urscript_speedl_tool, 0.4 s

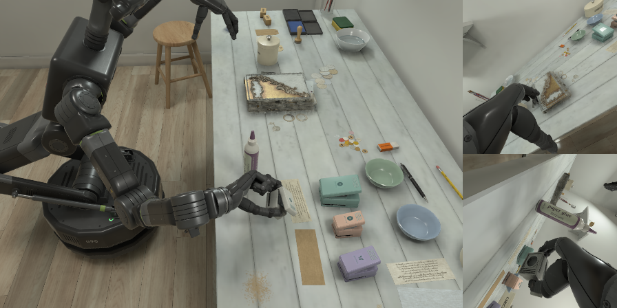R 110 678 495, 94 30 -14, 14 4 99, 48, tips 15 16 124, 24 78 125, 7 80 125, -10 43 56, -22 42 51. L -50 513 984, 0 100 0, -100 0 -5, 96, tips 15 12 123, 21 -106 124, 4 -106 125, -13 -107 122, -28 -104 102. Camera 1503, 0 72 69, 100 0 0

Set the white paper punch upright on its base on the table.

speedl(in_tool([0.071, -0.016, -0.062, -0.06, -0.18, 0.05]), a=5) # right
rq_move(166) # right
set_thumb([0.000, 0.000, 0.000]) # right
set_index([0.000, 0.003, 0.003]) # right
set_middle([0.000, 0.000, 0.000]) # right
set_ring([0.000, 0.000, 0.000]) # right
set_little([0.000, 0.000, 0.000]) # right
speedl(in_tool([0.000, 0.000, 0.000, 0.00, 0.00, 0.00]), a=5) # left
rq_move(0) # left
set_thumb([0.000, 0.000, 0.000]) # left
set_index([0.000, 0.000, 0.000]) # left
set_middle([0.000, 0.000, 0.000]) # left
set_ring([0.000, 0.000, 0.000]) # left
set_little([0.000, 0.000, 0.000]) # left
